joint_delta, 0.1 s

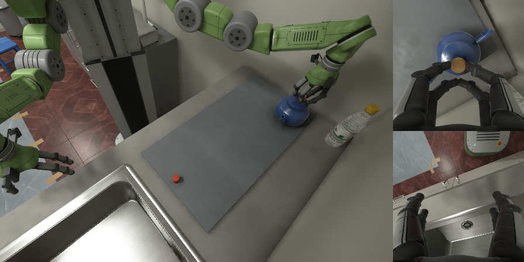R joints 18 -30 83 61 119 149 11, 430 -308 85, 0 0 -100, 0 100 0, 126, tips 18 -74 147, 18 74 147, -18 74 147, -18 -74 147. L joints 44 47 23 40 125 141 -30, 508 610 144, 0 0 -100, 36 93 0, 21, tips 18 18 146, 18 -19 146, -18 -5 142, -18 5 142. Torso joints 793. Base. Camera 790 4 652, -49 27 -83, 40 91 5

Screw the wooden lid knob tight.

R499501500499499500500500 L498452574472504495221485t500481492i500529487m500515492r500485492 B500500500
